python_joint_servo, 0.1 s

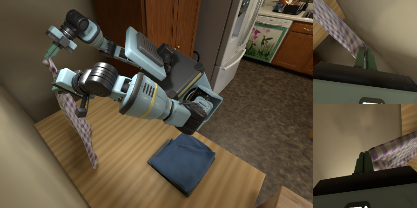R joints 153 23 -63 66 68 -86 124, 666 -166 1333, 84 17 -52, -52 -3 -85, 2. L joints 159 29 -88 59 -53 57 -80, 665 112 1330, 57 -73 -37, 56 1 83, 7. Torso joints 318. Base. Camera 609 633 1644, -38 -61 -69, -84 55 -2
right.servo_j([2.662, 0.408, -1.100, 1.147, 1.191, -1.498, 2.159])
right.gripper.move(0.002)
left.servo_j([2.783, 0.509, -1.540, 1.022, -0.917, 0.992, -1.394])
left.gripper.move(0.007)
torso.move(0.318)
base.move(0.000, 0.000, 0.000)

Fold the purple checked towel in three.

right.servo_j([2.663, 0.403, -1.098, 1.138, 1.188, -1.499, 2.181])
right.gripper.move(0.003)
left.servo_j([2.785, 0.494, -1.524, 0.994, -0.940, 1.003, -1.415])
left.gripper.move(0.004)
